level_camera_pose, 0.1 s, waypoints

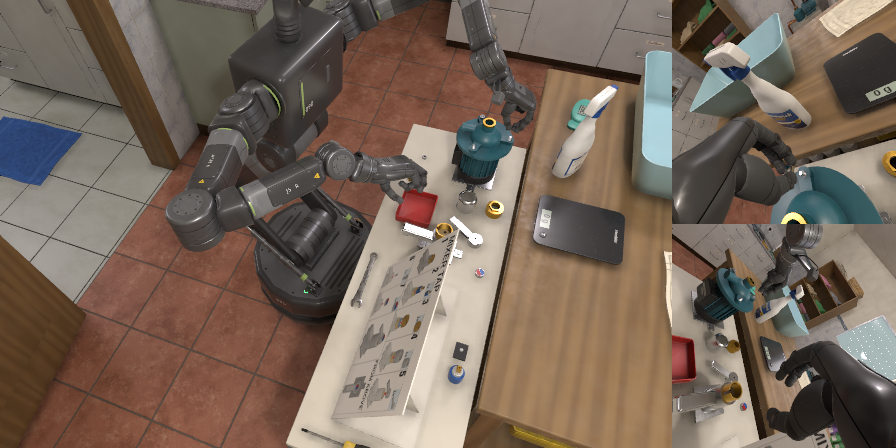R 130 912 716, 43 88 -18, 83 -31 47, 35, tips 15 22 124, 23 72 126, 6 72 125, -10 40 66, -21 39 59. L 439 967 977, 0 100 0, -100 0 9, 4, tips 15 -37 124, 24 -57 126, 6 -55 125, -10 -43 56, -22 -41 51. Base. Camera 1976, -3 82 57, 100 4 0
R533728429543588482583469547035t500500500i500500500m500500500r500500500l500500500 L610742494500600500400500509004t500500500i500500500m500500500r500500500l500500500 B500500500

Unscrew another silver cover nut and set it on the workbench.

R532728429543588482583469547036t500499500r499500500l499500499 L595735506505600498411505545000t501488496i498507497m500505498l501501500
